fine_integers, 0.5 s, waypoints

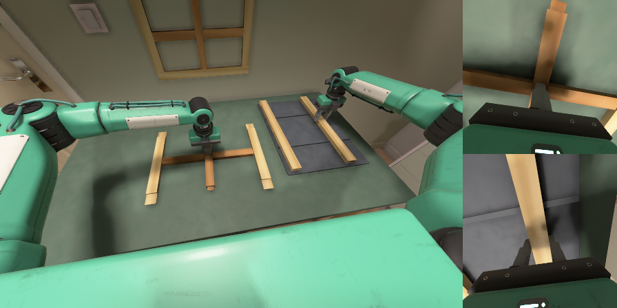R 665 -547 836, 0 0 -100, 0 -100 0, 37. L 537 26 830, 0 0 -100, 1 -100 0, 0. Base. Head -9 53. Camera 124 -12 1345, 60 -9 -80, -15 -99 0
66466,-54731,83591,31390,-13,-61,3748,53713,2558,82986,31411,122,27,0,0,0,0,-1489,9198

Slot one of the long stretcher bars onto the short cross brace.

65349,-52763,87005,31327,135,-174,0,53725,2572,81010,31413,107,-40,10,-7,3,1,-1483,9198
